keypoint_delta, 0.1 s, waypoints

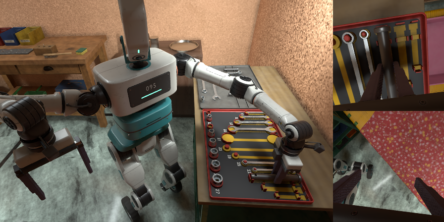R -326 529 348, 0 100 0, -80 0 -60, 128. L 404 753 483, 0 100 0, -8 0 -100, 25. Base. Camera 787, -3 63 78, 100 5 0

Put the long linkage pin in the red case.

R500500499 L500500500500499495501499505 B500500500
